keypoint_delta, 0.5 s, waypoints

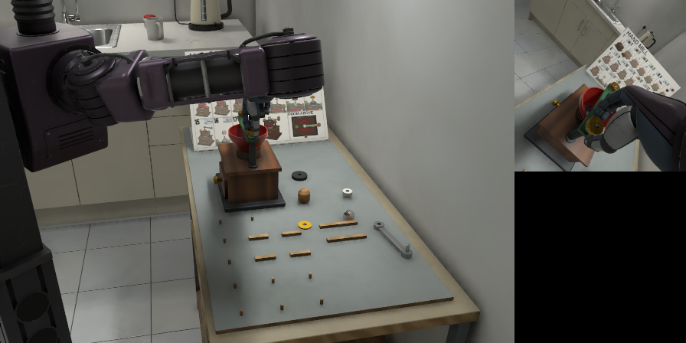R -11 447 1067, 0 100 -1, -27 1 96, 32, tips 13 17 105, 20 62 105, 5 62 105, -8 33 54, -18 32 49. Base. Camera 656, 0 46 89, 100 0 0

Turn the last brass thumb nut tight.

R498499499524501540475500463t500506500i500493500m500495500r500500502l500500501
